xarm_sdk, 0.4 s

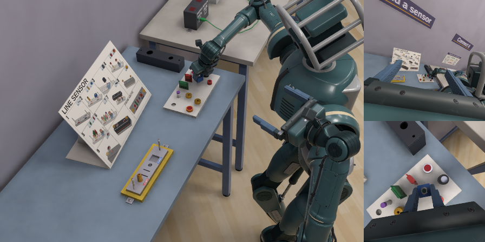R 373 -422 58, 22 -36 -90, -85 -52 0, 29. L 238 267 531, 59 -80 -7, -78 -59 20, 110. Base. Camera 493 1111 1388, -1 -69 -72, -100 8 -6
right.set_servo_cartesian([372.8, -421.5, 57.6, 180.0, -25.3, -58.5])
right.set_gripper_position(223)
left.set_servo_cartesian([237.8, 266.7, 531.3, 109.0, -77.6, 17.7])
left.set_gripper_position(850)
base.move(0.0, 0.0, 0.0)

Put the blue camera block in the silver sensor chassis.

right.set_servo_cartesian([387.3, -394.1, 130.0, 180.1, -25.3, -53.3])
right.set_gripper_position(0)
left.set_servo_cartesian([237.7, 266.9, 531.3, 109.0, -77.6, 17.7])
base.move(-0.1, 0.0, 0.0)
